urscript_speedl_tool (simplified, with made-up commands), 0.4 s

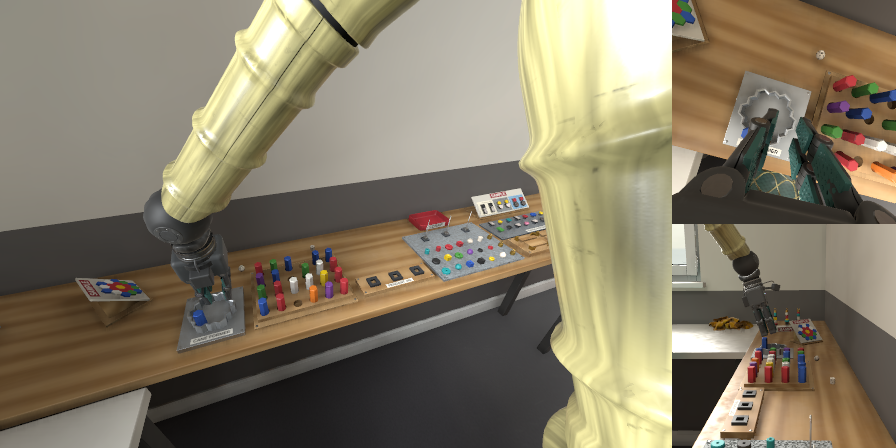R -257 408 389, -11 95 28, 94 1 33, 26. Camera 511, 0 53 85, 100 0 0

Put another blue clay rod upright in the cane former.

speedl(in_tool([-0.009, 0.152, 0.009, -0.02, 0.00, -0.01]), a=5)
rq_move(195)
